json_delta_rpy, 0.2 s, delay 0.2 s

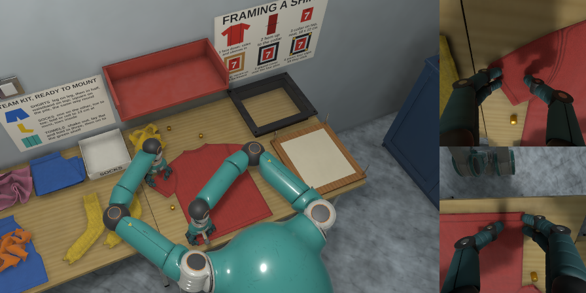R 282 142 29, -1 -1 -100, -2 100 -1, 30, tips 0 -24 145, 12 23 147, -12 23 147. L 594 206 29, -2 0 -100, 0 -100 0, 36, tips 0 27 145, 12 -26 147, -12 -26 147. Base. Camera -312 346 1491, 53 -25 -81, -41 -91 1

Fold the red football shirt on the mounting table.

{"left": {"position": {"x": 0.4, "y": 0.2, "z": -0.2}}}
